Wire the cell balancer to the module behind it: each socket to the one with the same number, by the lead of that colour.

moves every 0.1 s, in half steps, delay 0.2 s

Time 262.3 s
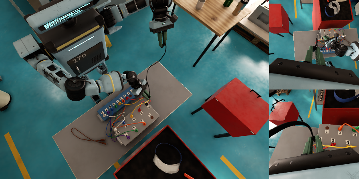C567 R528729331560571463447500415012e428668321 L540652378519587454407500462011e536645470

R502550501 L522598526518502507500
R500540503 L519592524518502507500
R500524500e503508505 L516570518513502506500
L510550513509502502500
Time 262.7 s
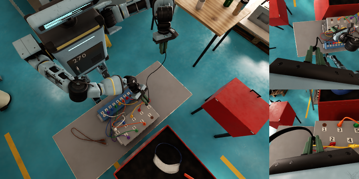C567 R527742327558570459442500418012e429676322 L546678385512594469406500465011e537653475

L505526507504500501500
R499500502
L500500500
L500500500
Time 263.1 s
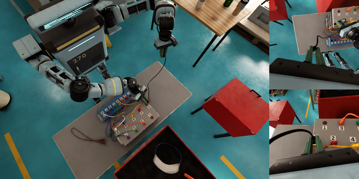C567 R527745327558570459442500418012e429677323 L548690388509597476406500466011e538657476

hold
hold
hold
hold
